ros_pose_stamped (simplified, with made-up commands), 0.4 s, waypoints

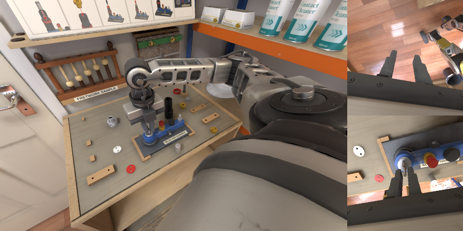R 363 -239 106, -1 0 -100, -28 -96 0, 12. L 310 309 239, 0 0 -100, -71 -70 0, 35. Base. Head -49 44. Camera 94 -62 473, 47 -54 -69, -75 -66 0
right_pose: {position: {x: 0.3631, y: -0.2390, z: 0.1060}, orientation: {x: -0.990, y: 0.141, z: 0.004, w: 0.000}}
right_gripper: {position: 0.0125}
left_pose: {position: {x: 0.3104, y: 0.3094, z: 0.2392}, orientation: {x: -0.923, y: 0.385, z: -0.002, w: 0.000}}
left_gripper: {position: 0.0350}
base: {forward: 0.0000, left: 0.0000, turn_left: 0.000}
head: {pan: -0.854, tilt: 0.768}

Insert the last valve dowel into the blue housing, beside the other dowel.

right_pose: {position: {x: 0.3639, y: -0.2397, z: 0.1296}, orientation: {x: -0.990, y: 0.141, z: 0.000, w: -0.002}}
left_pose: {position: {x: 0.3106, y: 0.3093, z: 0.2390}, orientation: {x: -0.923, y: 0.385, z: -0.002, w: 0.000}}
